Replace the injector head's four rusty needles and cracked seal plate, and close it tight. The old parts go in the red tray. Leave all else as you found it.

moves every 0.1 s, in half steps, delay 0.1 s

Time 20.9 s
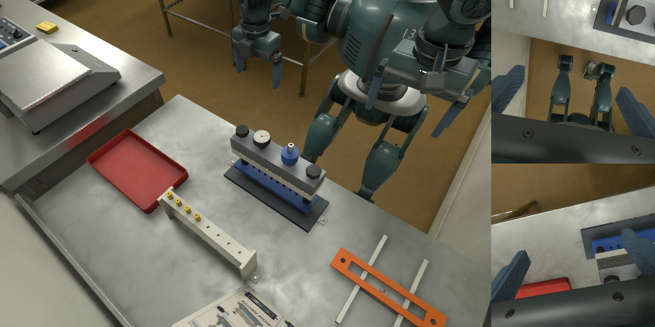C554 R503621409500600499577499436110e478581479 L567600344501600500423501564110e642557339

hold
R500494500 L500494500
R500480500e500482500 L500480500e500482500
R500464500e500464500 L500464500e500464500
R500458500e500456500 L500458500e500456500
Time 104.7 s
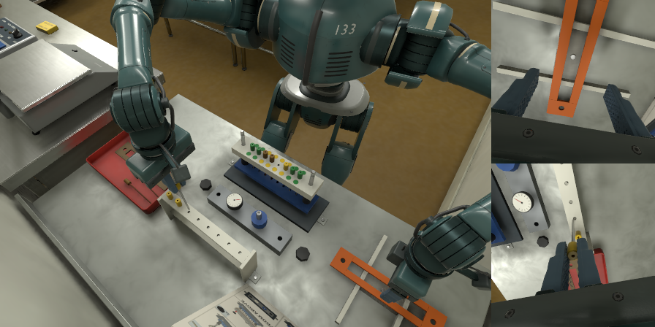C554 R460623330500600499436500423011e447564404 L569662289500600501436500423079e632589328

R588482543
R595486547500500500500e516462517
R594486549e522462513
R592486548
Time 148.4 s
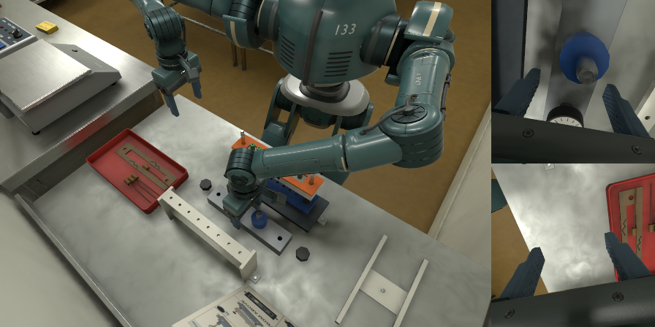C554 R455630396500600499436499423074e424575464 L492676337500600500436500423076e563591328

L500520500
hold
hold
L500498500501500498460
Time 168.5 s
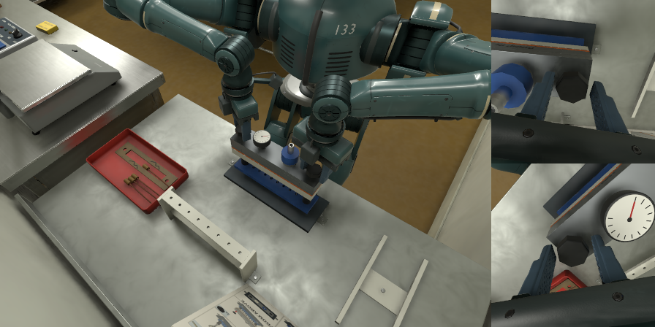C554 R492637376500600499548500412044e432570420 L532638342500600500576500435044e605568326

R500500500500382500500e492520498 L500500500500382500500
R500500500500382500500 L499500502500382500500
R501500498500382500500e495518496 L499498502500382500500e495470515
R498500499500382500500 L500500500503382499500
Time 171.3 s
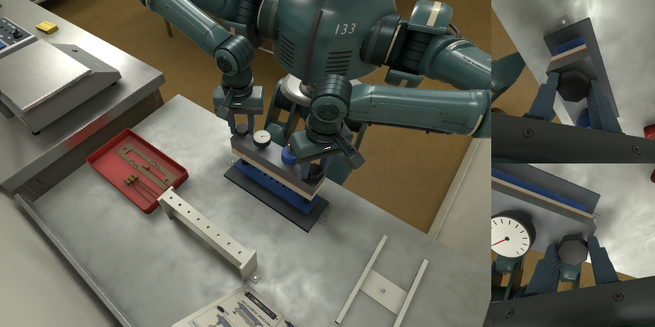C554 R492637376500600499402500521034e439557422 L532639343500600501401500484035e605578323

R501502498502618501500 L503500495498620499500e502512496
R500502500500620500500 L503500495500620500500
R500502500500620500500e532464507 L500500496500620500500
R500502500502618501500 L500500496497620501500
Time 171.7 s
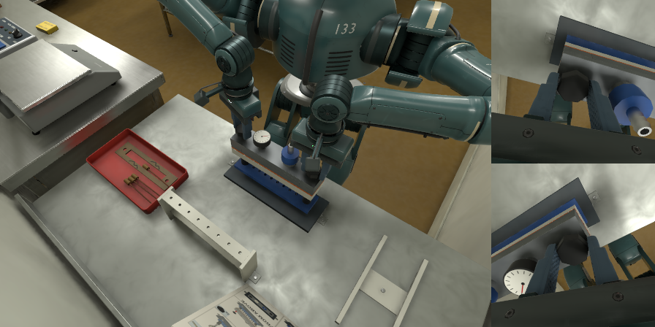C554 R492637376500600499455501589034e444550423 L532639343501600501425500567035e605581322

R500502500502610501500 L500500496499612502500e501512498
R499502502502570501500 L500500496500570500500
L499500497500526500500
R499502502
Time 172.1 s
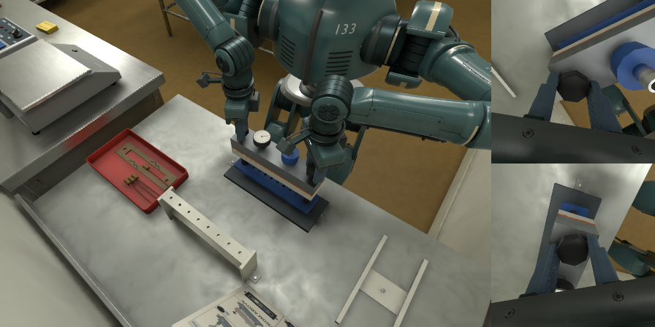C554 R492637375500600499518501598034e451543424 L532639343501600501481500598035e605584321

hold
R499502502500500500510 L499498497500500500510
R499502502500496500500 L499498497500496500500
R500500500502484501500 L498500499500484500500
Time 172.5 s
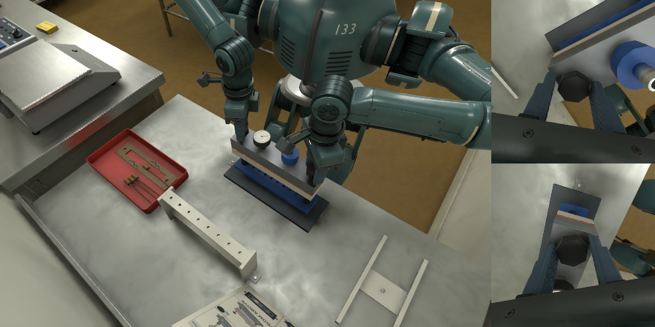C554 R492637376500600499518501598043e451543424 L532639343500600500481500598044e605584321

R501498498502444501500 L500500500500444500500
R501500498500404500500 L500500500500404500500e501488503
R500500500499386497500 L500500500500386500500
R500500500501384498500e469534496 L500500500500384500500e502482505
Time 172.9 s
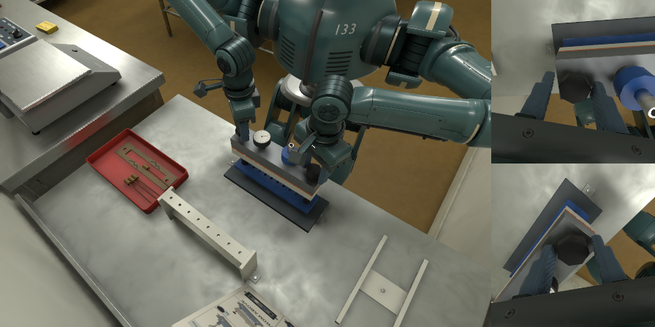C554 R492637375500600499468500595044e447546423 L532639342500600500436500577045e605583321

R498500499500382500500 L502500501500382500500
R500500500498382499500 L500500500500382500500
R500500500498382499500 L500500500500382500500e500484504
R500500500500382500500e480528495 L500500500500380500500
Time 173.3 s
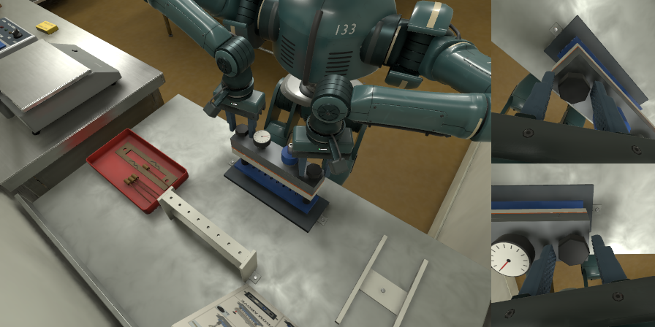C554 R492637376500600499407500536044e440554422 L532639342501600500400501500045e605579322

R501500498500382500500 L500500500502380501500
R501500498500382500500 L500500500502382501500
R498500499500382500500e486526497 L500500500500382500500e499482506
R500500500500380500500 L500500500500382500500
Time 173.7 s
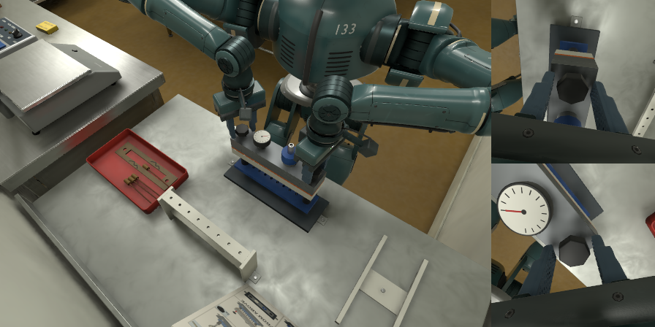C554 R492637375500600500413499451044e436561421 L532639342500600501437501423045e605576323

R500500500500382500500 L500500500500382500500
R500500500501382498500e488522497 L500500500500382500500e499480506
R500500500501382498500 L500500500500382500500
R500500500498382499500 L499500502500382500500
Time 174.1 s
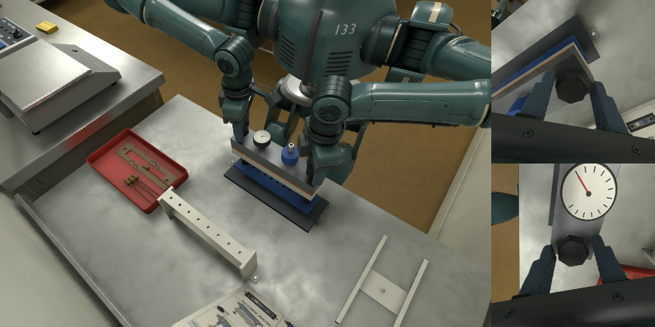C554 R492637375500600500483500401044e434567420 L532639342500600500520500402045e605572324

R500500500500382500500e493522496 L502502501501382498500e497478510
R500500500500382500500 L500500500500382500500
R500500500500382500500 L500498500500380500500
R500500500500382500500e493518496 L499500502502382501500e497476510
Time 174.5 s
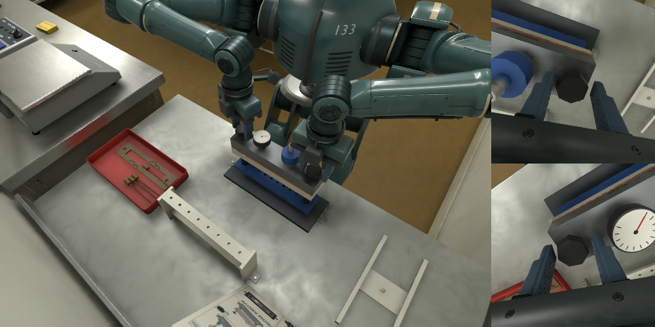C554 R492637376500600499566500425044e432572419 L532639342500600500588500453045e605567326

R500500500500382500500 L500500500500382500500
R500500500500382500500 L500500500501382498500
R500500500500382500500e497516496 L500500500501382498500
R501500498500390500460 L500500500500390500460
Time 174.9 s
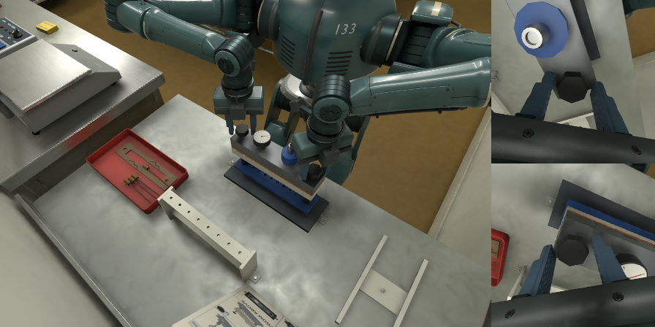C554 R492637376500600500600500503044e430577418 L532639343501600500592499539045e604562329

R500500500500430500460 L500500500500430500460
R500500500500474500460 L500500500500474500460
L500500500500496500464
R500500500500508500500 L500500500500508500500
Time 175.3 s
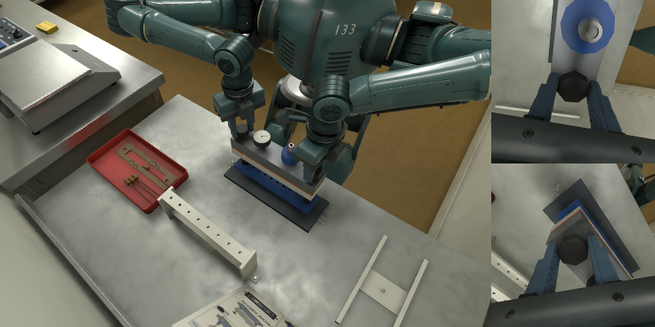C554 R492637376500600500590500544035e430579418 L532639343500600500568500573034e603559330

R500500500500550500500 L500500500500550500500e502506496
R500500500500594500500e502482505 L500500500500596500500
R500500500500616500500 L500500500500616500500
R502500501500620500500e508478502 L500500500500618500500
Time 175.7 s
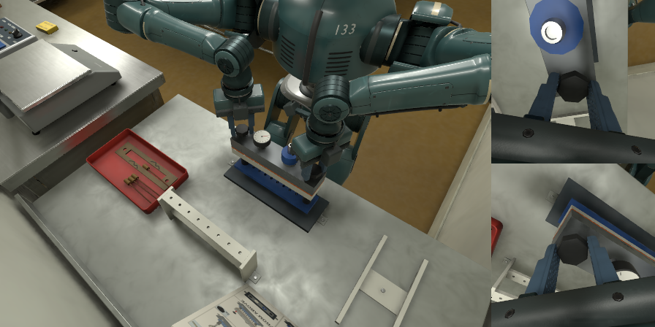C554 R492637375500600500600500498035e430577418 L532639343501600500594499534034e603561329

R502500501500618500500 L502500501500618500500
R502500501500618500500 L502500501499620502500e507522490
R502500501500620500500e506476505 L502500501499620502500
R502500501500620500500 L503500499500620500500
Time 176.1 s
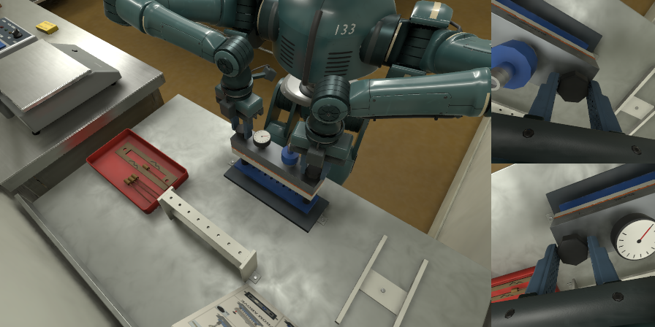C554 R492637376500600499562500421035e431573419 L532639343501600500586500449034e604567327

R503500499500618500500 L503500499500620500500
R503500499500618500500e510476503 L503500499500618500500e504520493
R503500499500620500500 L503500499500618500500
R503500499500620500500e512472503 L503500499500620500500
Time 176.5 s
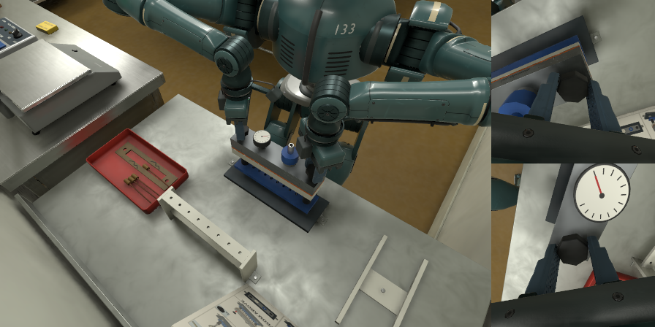C554 R491637376500600499478499402035e433568420 L532639343501600500514500401034e605571325

R503500499500620500500 L503500499500620500500
R503502499500618500500e514472503 L503500499500620500500e504514495
R503502499500618500500 L504500497500618500500
R503502499500620500500e518470504 L504500497500620500500
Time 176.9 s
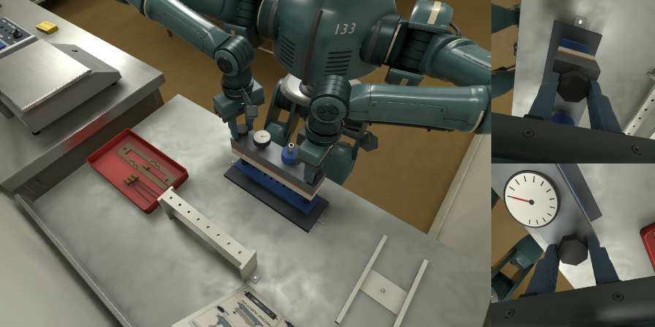C554 R492637376500600499410499456035e436562421 L532639343501600500432500427034e605575323

R503502499501620498500 L502500496500618500500
R501502498500620500500 L502500496500618500500e502512496
R501502498502620501500 L502500496500620500500
R501502498501618498500e527466504 L502500496500620500500
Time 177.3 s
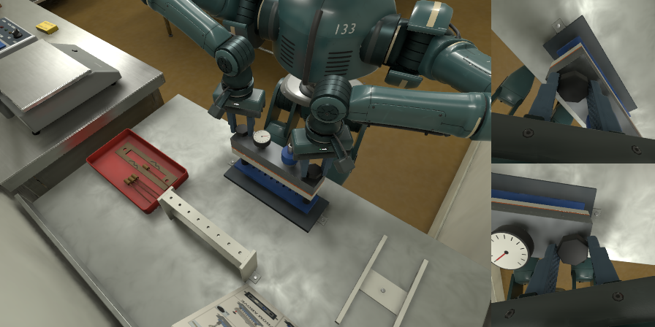C554 R492637376500600499409500543035e440556422 L532639343501600500400501507034e605579322

R500502500500618500500 L502500496500618500500
R500502500502618501500 L502500496500618500500e501510498
R500502500502620501500 L502500496500620500500
R500502500502612501500 L502500496500610500500
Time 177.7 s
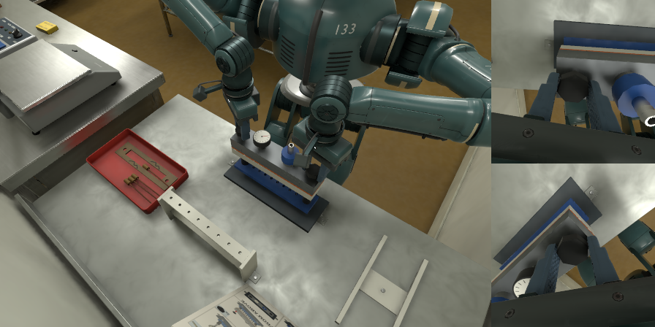C554 R492637375500600499476501597035e445548423 L532639343501600500443500582034e605582321

R499502502502570501500 L501500498500568500500
L501500498500526500500
R499502502
R499502502502500501500
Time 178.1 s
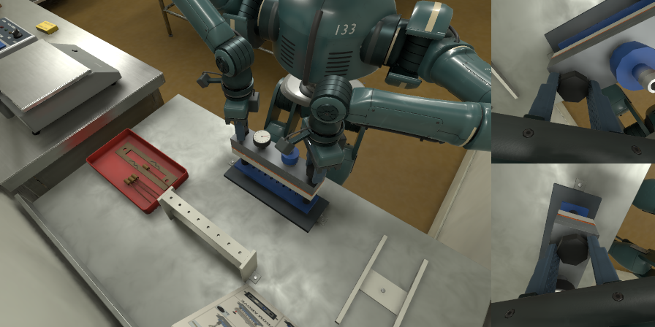C554 R492637375500600499518501598035e450544424 L532639343501600500482500598034e605584321

hold
hold
R499502502502496501510 L501498498500494500510
R499502502502484501500 L501498498500484500500
R499502502502444501500 L501498498500444500500e504490502
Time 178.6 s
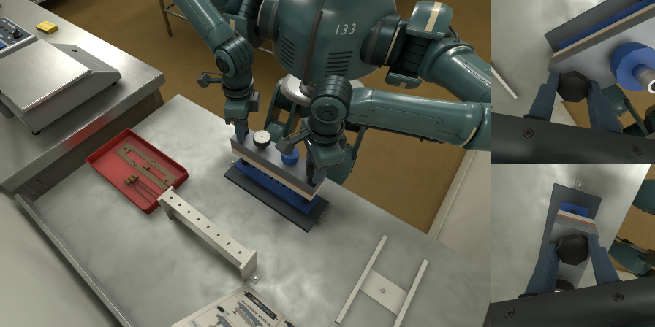C554 R492637376500600499516501599040e450544424 L532639343501600500479500598034e605584321

R501498498500404500500 L501500498500404500500
R501500498500386500500 L501500498500384500500e503482504
R501500498500382500500 L501500498500378500500
R500500500500382500500e475532497 L500500500500378500500
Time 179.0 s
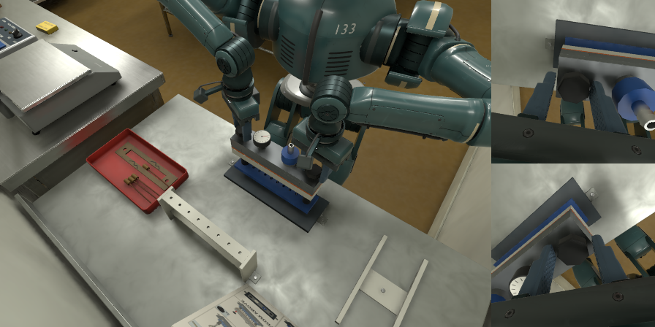C554 R492638376499600500449500586045e445549423 L532639343501600500422500562044e605582321

R498500499499382497500 L500500500500382500500
R500500500499380497500 L500498500500382500500e500484504
R500500500500382500500 L498500499500382500500
R500500500500382500500e486524493 L500500500500382500500e502480505
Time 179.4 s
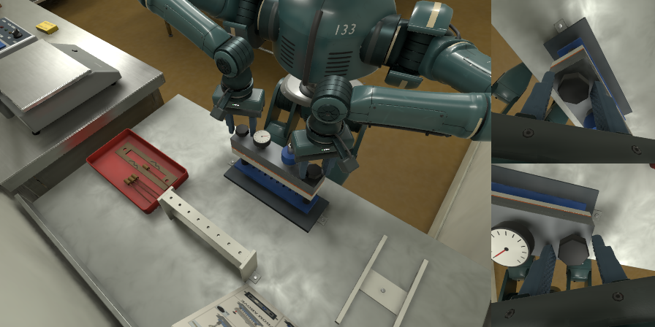C554 R492637375500600499401500514045e439557422 L532639342501600500402501478044e605579322

R501500498500382500500 L500500500500382500500
R501500498498382499500 L499500502500382500500
R500500500498382499500 L500500500500380500500e502484505
R500500500500382500500e490522497 L500500500500382500500
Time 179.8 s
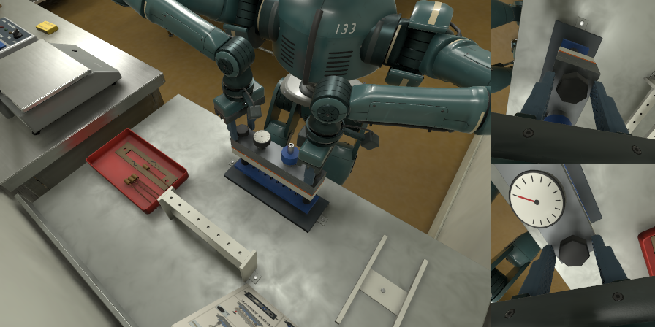C554 R492638375500600499427499432045e435563421 L532639343501600500455501410044e605576323

R500500500500382500500 L500500500500382500500
R500500500500382500500 L500500500500382500500e501478507
R500500500500384500500 L500500500500382500500
R500500500500382500500e493520496 L499500502500382500500
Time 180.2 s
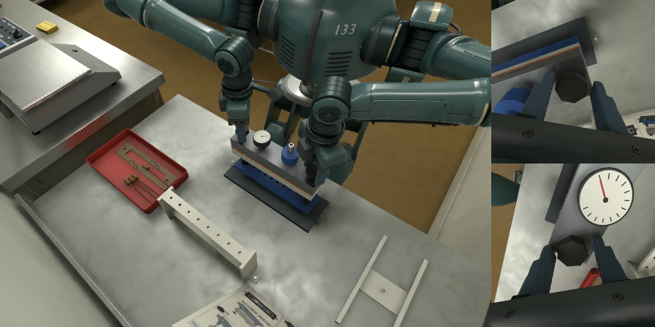C554 R492638376500600499506499400045e433569420 L532639342500600500541500409044e605571325

R500500500500382500500 L500500500500382500500
R500500500500382500500 L500500500500382500500e497476510
R500500500500382500500 L500500500500382500500
R500500500500382500500e495516496 L500500500500382500500
